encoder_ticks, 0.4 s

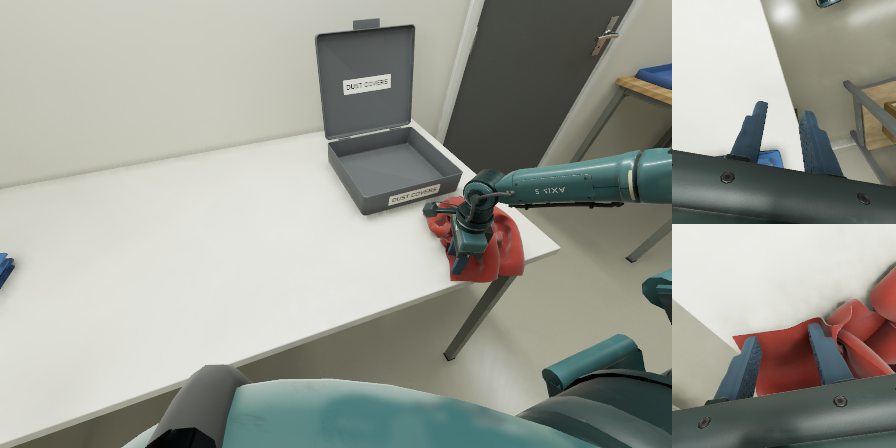R joints 87 68 -123 91 -92 55 141, 407 -433 817, -1 -1 -100, 88 -47 -1, 46. L joints 136 66 -114 122 -65 96 114, 343 273 1150, -1 0 -100, -87 50 1, 32. Torso joints 443. Base. Head -20 46. Camera 105 -28 1373, 65 -24 -72, -34 -94 0
3039,2825,648,3082,1003,2675,3658,46,3595,2794,752,3440,1314,3145,3348,32,443,0,0,2048,1819,2569

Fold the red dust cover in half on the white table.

3026,2817,647,3071,1004,2663,3656,46,3595,2791,752,3438,1314,3144,3348,32,443,0,0,2048,1819,2569
